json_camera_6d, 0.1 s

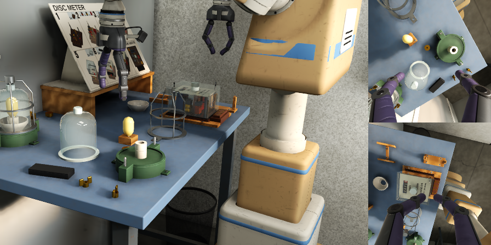R 114 -244 1353, -6 95 31, 97 12 -20, 15, tips 0 -16 146, 0 15 147. L -174 -83 970, -6 95 31, 54 29 -79, 108, tips 0 63 146, 0 -62 147. Base. Camera 413, 5 -95 -31
{"right": {"position": [0.114, -0.244, 1.353], "rotation": [0.230, -0.293, 0.928, 0.972, 0.124, -0.201], "gripper": 0.015, "thumb": [0.000, -0.016, 0.146], "index": [0.000, 0.015, 0.147]}, "left": {"position": [-0.174, -0.083, 0.970], "rotation": [0.842, -0.122, 0.525, 0.536, 0.293, -0.792], "gripper": 0.108, "thumb": [0.000, 0.063, 0.146], "index": [0.000, -0.062, 0.147]}, "base": [0.000, 0.000, 0.000]}

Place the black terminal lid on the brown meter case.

{"right": {"position": [0.113, -0.244, 1.353], "rotation": [0.230, -0.292, 0.928, 0.972, 0.124, -0.202], "gripper": 0.015, "thumb": [0.000, -0.017, 0.146], "index": [0.000, 0.015, 0.147]}, "left": {"position": [-0.174, -0.083, 0.971], "rotation": [0.842, -0.121, 0.526, 0.537, 0.291, -0.792], "gripper": 0.108, "thumb": [0.000, 0.063, 0.146], "index": [0.000, -0.062, 0.147]}, "base": [-0.001, 0.003, 0.020]}
